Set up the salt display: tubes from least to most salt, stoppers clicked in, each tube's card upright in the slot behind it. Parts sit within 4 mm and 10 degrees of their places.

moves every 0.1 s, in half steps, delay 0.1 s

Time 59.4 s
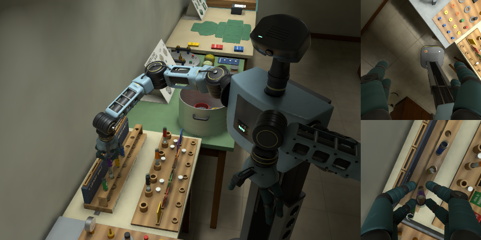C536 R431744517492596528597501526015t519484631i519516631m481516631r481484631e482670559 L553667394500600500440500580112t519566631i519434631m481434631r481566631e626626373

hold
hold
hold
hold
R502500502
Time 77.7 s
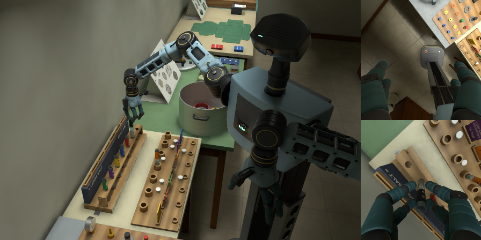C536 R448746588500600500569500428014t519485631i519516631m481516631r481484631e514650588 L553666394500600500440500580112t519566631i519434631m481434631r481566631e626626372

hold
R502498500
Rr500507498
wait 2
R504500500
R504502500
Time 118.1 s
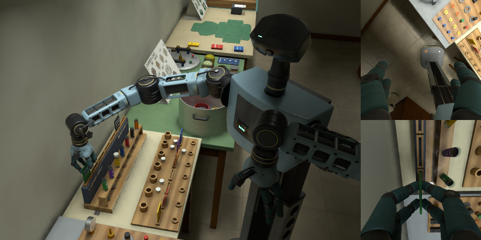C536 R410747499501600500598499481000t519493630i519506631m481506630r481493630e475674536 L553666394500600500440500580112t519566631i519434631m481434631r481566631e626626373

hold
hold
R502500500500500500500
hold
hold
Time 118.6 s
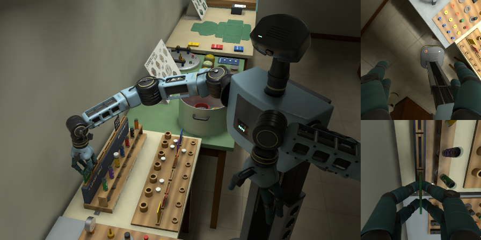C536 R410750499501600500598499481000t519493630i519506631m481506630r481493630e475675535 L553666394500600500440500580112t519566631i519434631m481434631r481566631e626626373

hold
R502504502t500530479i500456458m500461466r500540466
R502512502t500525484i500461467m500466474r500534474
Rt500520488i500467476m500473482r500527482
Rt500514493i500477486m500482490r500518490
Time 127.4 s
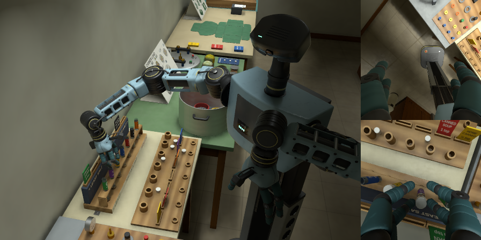C536 R436750514530595503511500401019t519482631i519518631m481518631r481482631e480673553 L553666394500600500440500580112t519566631i519434631m481434631r481566631e626626373

Rm500496500
hold
hold
hold
hold
R502504502
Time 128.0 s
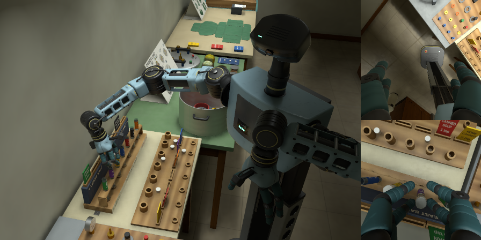C536 R436750514530595503511500401019t519482631i519518631m481518632r481482631e480673553 L553666394500600500440500580112t519566631i519434631m481434631r481566631e626626373

R502510500m500496499
R502516500m500496498
R502518500
R502514500
hold
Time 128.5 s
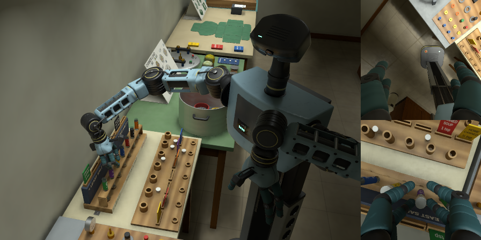C536 R436753514530595503511500401019t519482631i519518631m481518631r481482631e480674552 L553667394500600500440500580112t519566631i519434631m481434631r481566631e626626373

hold
Rm500497499
Rr500504499
R502498502
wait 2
R502498502
hold
Rr500504498
hold
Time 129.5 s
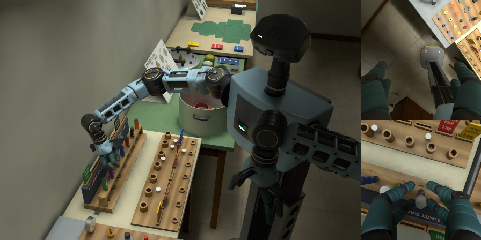C536 R436753514530595503511500401019t519482631i519518631m481518631r481482631e480674552 L553666394500600500440500580112t519566631i519434631m481434631r481566631e626626373

hold
Rr500504499
hold
R502500502
R502504502
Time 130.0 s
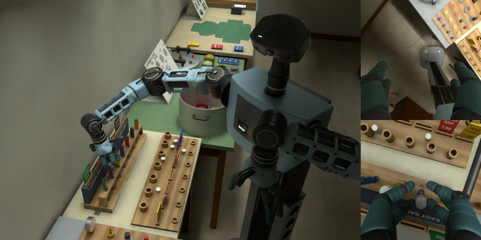C536 R436753514530595503511500401019t519482631i519518631m481518631r481482631e480674552 L553667394500600500440500580112t519566631i519434631m481434631r481566631e626626373

hold
hold
Rt500495500i500505500m500502499r500498500
Rm500503499r500497500
R504484500t500490500i500511500m500510500r500490500
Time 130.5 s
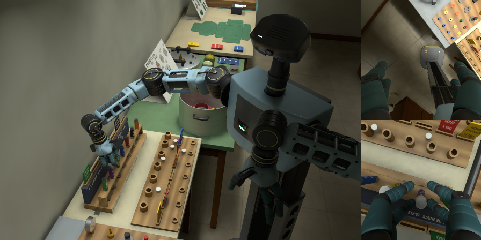C536 R435754514530595503511500401023t519480631i519520631m481519631r481481631e480675552 L553667394500600500440500580112t519566631i519434631m481434631r481566631e626626373

R506462499m500510500r500490500e499480510
R514450497500494502500i500506500
R529454493498484504500
R545472487496472504500
R559492484493462507500
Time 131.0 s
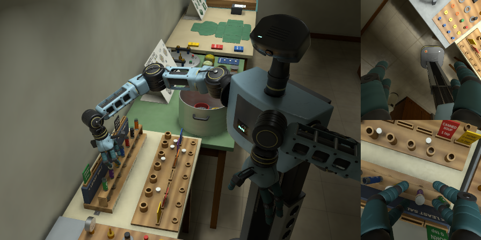C536 R439747513527596505518499402041t519471631i519529631m481529631r481471631e481670557 L553666394500600500440500580112t519566631i519434631m481434631r481566631e626626373

R564506479493456507500m500500501
R568512479491454507500
R572516478491454507500
R574516476491454507500
R574518476491452509500
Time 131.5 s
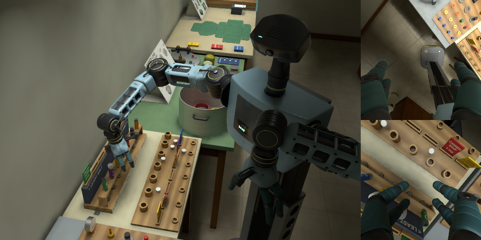C536 R453749509520598507549496413041t519471631i519529631m481529631r481471631e484669563 L553667394500600500440500580112t519566631i519434631m481434631r481566631e626626373

R574518478493452509500
R574518478493452507500
R572516478493454507500
R572516478491454507500
R572516478491452507500
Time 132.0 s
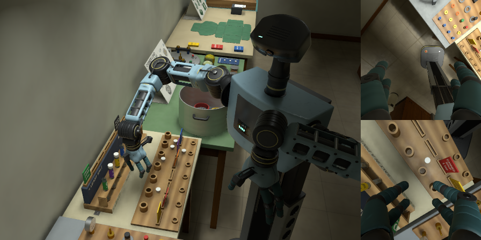C536 R467753504511599507576496435041t519471631i519529631m481529631r481471631e486669566 L553667393500600500440500580112t519566631i519434631m481434631r481566631e626626373

R574518478491452507500
R574518478491452509500
R570518478491452509500
R562516481491454509500
R557524484493458507500
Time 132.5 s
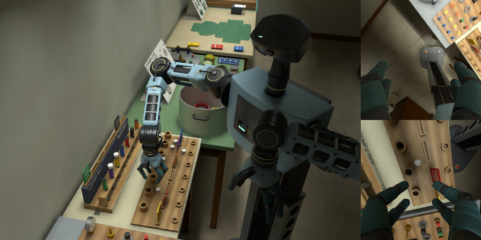C536 R482757499503600503594498466041t519471631i519529631m481529631r481471631e487671567 L554667393500600500440500580112t519566631i519434631m481434631r481566631e626626373

R553536484494464505500
R545552487496474504500
R531562493496486502500e491526475
R518554496
R510532499
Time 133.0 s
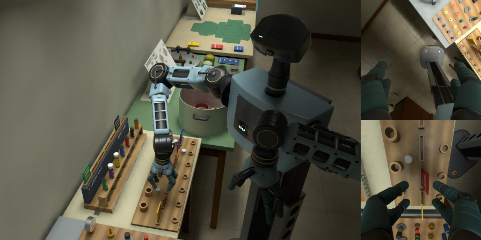C536 R490767496500600500599500483041t519471631i519529631m481529631r481471631e486675563 L554666393500600500440500580112t519566631i519434631m481434631r481566631e626626372

R504514502500500500500
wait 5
R500498500
hold
hold
R500516500
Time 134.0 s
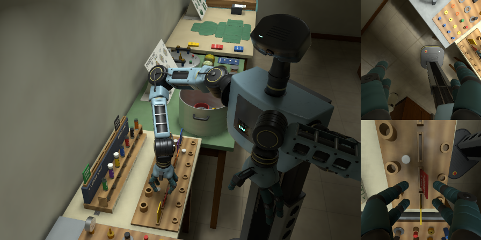C536 R490769496500600500599500483041t519471631i519529631m481529631r481471631e486676562 L554667393500600500440500580112t519566631i519434631m481434631r481566631e626626372

R500534500
R500548500
R502548500
R502538502
R502526502
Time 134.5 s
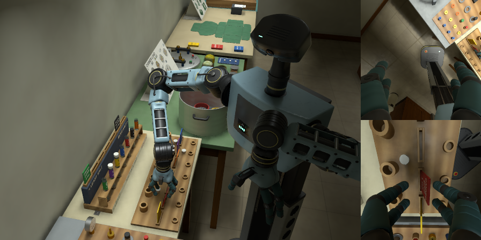C536 R490776496500600500599500483041t519471631i519529631m481529631r481471631e485679560 L554667393500600500440500580112t519566631i519434631m481434631r481566631e626626372

hold
hold
hold
Rt500506500i500495500m500494500r500505500
hold
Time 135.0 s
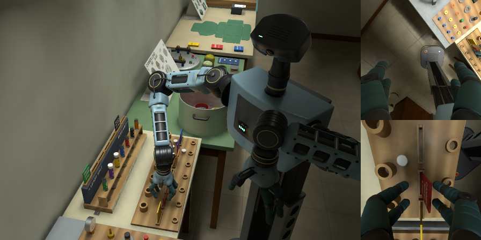C536 R490779496500600500599500483041t519471631i519529631m481529631r481471631e485681559 L554667393500600500440500580112t519566631i519434631m481434631r481566631e626626372

Rt500506500i500495500m500494500
Rt500506500i500494500m500494500r500505500
Rt500506500i500495500m500494500r500505500
Rt500506500i500495500m500494500
Rt500506500i500495500m500494500r500504500
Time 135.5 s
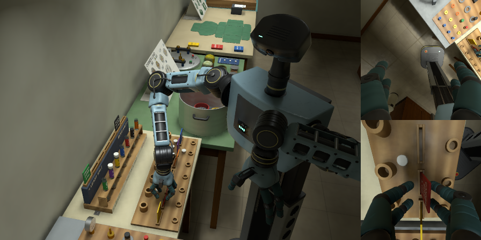C536 R490779496500600500599500483021t519482631i519520631m481519631r481479631e485681559 L554667393500600500440500580112t519566631i519434631m481434631r481566631e626626372

Rt500506500i500495500m500494500r500504500
Rt500506500i500495500m500494500r500504500
Rt500506500i500495500m500494500r500504501
Rt500506500i500495500m500494500r500504501
Rt500506500i500495500m500494500r500505500
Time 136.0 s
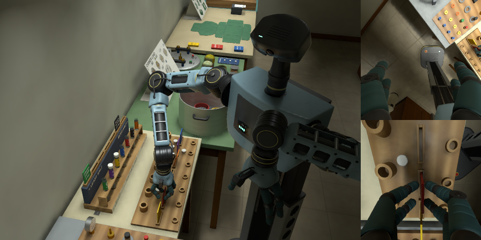C536 R490779496500600500599500483007t519490631i519514631m481512632r481484631e485681559 L554667393500600500440500580112t519566631i519434631m481434631r481566631e626626372

Ri500495500m500494500r500506500
Rt500501500i500495500m500499500r500506500
Rt500501499i500499500r500506500
Rm500500499r500506500
Rt500504498i500496498m500496498r500502499
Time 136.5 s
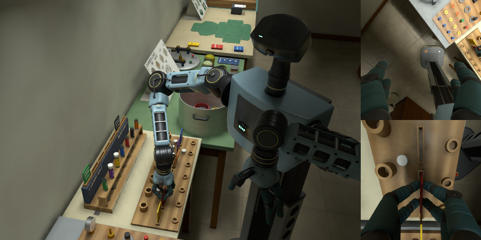C536 R490779496500600500599500483002t519493632i519511632m481509632r481491632e485681559 L554667393500600500440500580112t519566631i519434631m481434631r481566631e626626372

Rt500517492i500475487m500475486r500521488
Rt500528481i500459469m500459468r500537470
Rt500535472i500452453m500453453r500545455
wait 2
R502496500
R502480500
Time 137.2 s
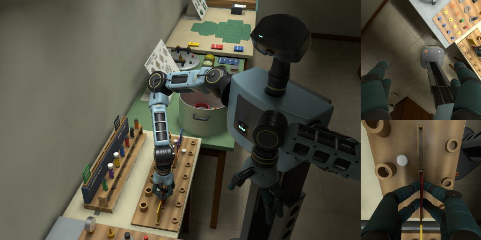C536 R490779496500600500599500483000t519495630i519508631m481507631r481494630e485681559 L554667393500600500440500580112t519566631i519434631m481434631r481566631e626626372

R500458502
R490430515
R475412531
R453414553
R436428573
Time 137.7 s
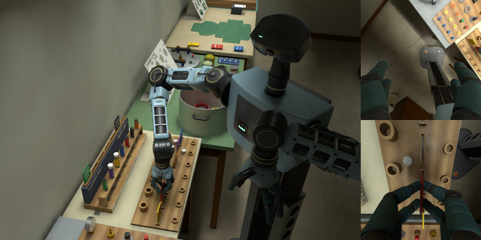C536 R487768499500600500599500483000t519495630i519508631m481506631r481494630e488673567 L554667393500600500440500580112t519566631i519434631m481434631r481566631e626626372

R423442587
R418450593
R416452596
R416452596
R416452596
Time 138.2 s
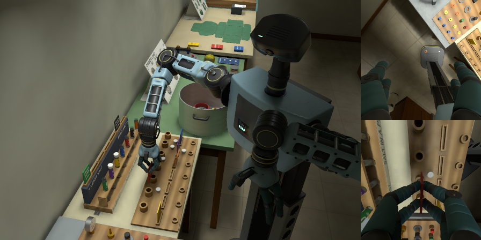C536 R471756517500600500599500483000t519495630i519508631m481506631r481494630e497661579 L553667394500600500440500580112t519566631i519434631m481434631r481566631e626626372

R416452596
R416452594500500500500
R416452596e522490518
R416452594
R418452593t500533474i500454453
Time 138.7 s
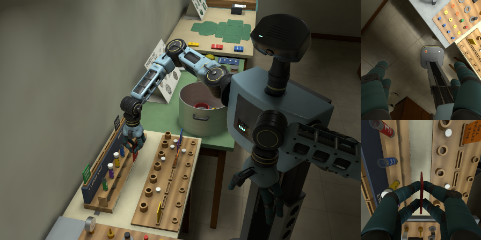C536 R452746537501600499599499483000t519495630i519508631m481506631r481494630e503656583 L553667394500600500440500580112t519566631i519434631m481434631r481566631e626626372

R418452595502502500500
R418452593
R418454593
R420460593
R425488587
